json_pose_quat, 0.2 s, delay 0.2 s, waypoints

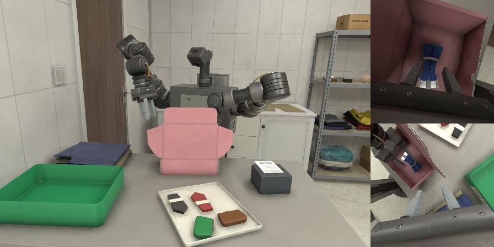R 529 -71 251, 2 26 -97, 100 -8 0, 46. L 429 80 49, 18 -38 -91, -90 -43 1, 50. Base. Camera 1455 500 504, -89 -39 -26, -40 91 2
{"right": {"position": [0.529, -0.071, 0.251], "rotation": [0.088, -0.729, -0.672, -0.094], "gripper": 0.046}, "left": {"position": [0.429, 0.080, 0.049], "rotation": [0.118, 0.826, -0.520, 0.182], "gripper": 0.050}, "base": [0.000, 0.000, 0.000]}

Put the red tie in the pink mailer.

{"right": {"position": [0.528, -0.071, 0.251], "rotation": [0.088, -0.731, -0.670, -0.095]}, "left": {"position": [0.412, 0.094, 0.159], "rotation": [0.107, 0.883, -0.429, 0.156]}, "base": [0.000, 0.000, 0.001]}
